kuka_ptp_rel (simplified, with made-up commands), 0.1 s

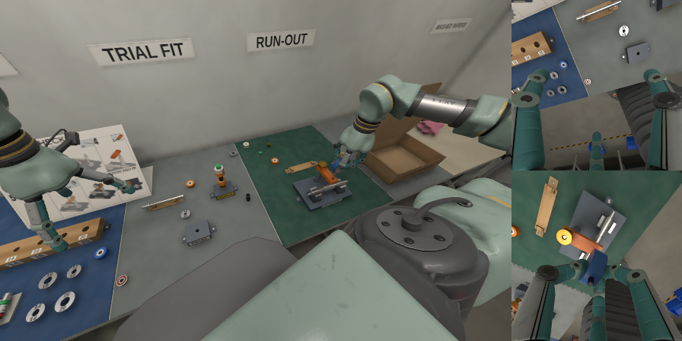R joints 64 105 -64 120 -117 103 -2, 271 -526 197, 3 0 -100, -97 23 -3, 13, tips 0 -23 147, 7 8 143, -6 8 142. L joints 107 36 -90 108 -113 117 -57, 455 151 292, 0 0 -100, 0 -100 0, 142, tips 0 82 147, 71 -41 147, -71 -41 147. Torso joints 361. Base. Camera 91 -46 615, 57 -38 -73, -55 -83 0

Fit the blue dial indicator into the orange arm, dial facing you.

R: PTP_REL {A1 -0.11, A2 -0.02, A3 -0.71, A4 0.06, A5 0.05, A6 -0.97, A7 0.47}
R: GRIP(9.4)
